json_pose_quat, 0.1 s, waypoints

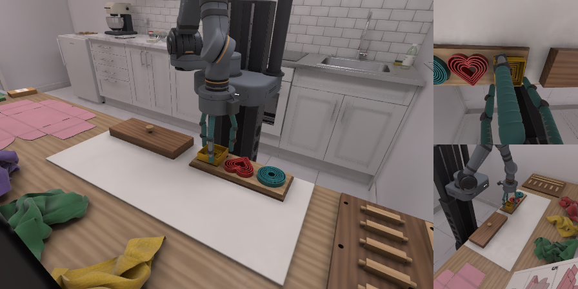R 352 142 55, -3 1 -100, 70 -71 -3, 86. Camera 901 440 437, -76 -41 -50, -49 87 4
{"arm": {"position": [0.352, 0.142, 0.055], "rotation": [0.011, -0.924, -0.381, 0.012], "gripper": 0.086}}

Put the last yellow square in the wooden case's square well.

{"arm": {"position": [0.352, 0.142, 0.051], "rotation": [0.007, -0.924, -0.381, 0.007], "gripper": 0.082}}
